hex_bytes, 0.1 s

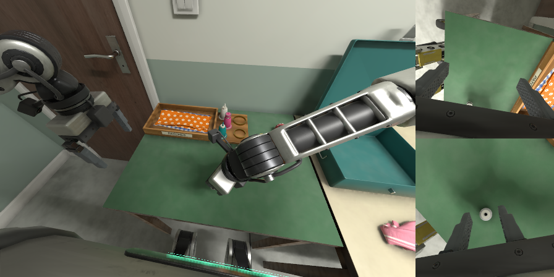R 22 390 180, -30 92 24, 62 -1 79, 43. L -245 287 224, 10 99 -1, 14 0 99, 110. Base. Head 9 50. Camera 1238, 0 76 65, 100 0 0

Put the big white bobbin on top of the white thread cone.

7DF7F98428008008009C2800800800800800800000800800800800800
